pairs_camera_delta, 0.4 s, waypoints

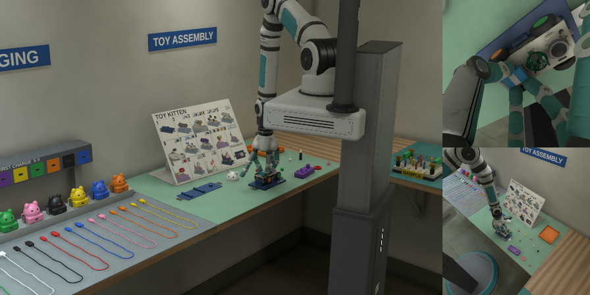R 169 90 2183, 0 95 30, 74 21 -64, 19, tips 0 -18 147, 99 -32 140, 10 14 147, -11 14 146, -96 -32 142. Base. Camera 811, 0 -95 -30

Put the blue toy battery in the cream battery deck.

position x=+0 y=+0 z=+0 grip=+2 thumb thumb_x=+0 thumb_y=-1 thumb_z=+0 index index_x=+1 index_y=+0 index_z=+0 middle middle_x=+0 middle_y=+1 middle_z=+0 ring ring_x=-1 ring_y=+1 ring_z=+0 little little_x=-1 little_y=+0 little_z=+0 | base forward=+0 left=+0 turn_left=+0.0
